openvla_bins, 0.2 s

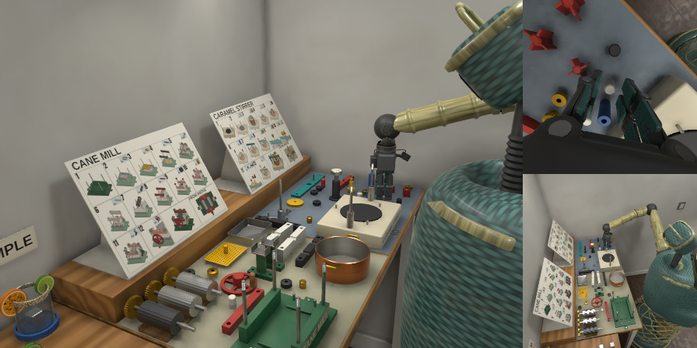R 421 64 1515, 3 94 33, -15 33 -93, 34. Base. Camera 632, -3 -94 -34

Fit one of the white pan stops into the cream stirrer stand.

128 138 132 128 128 128 78 128 128 128
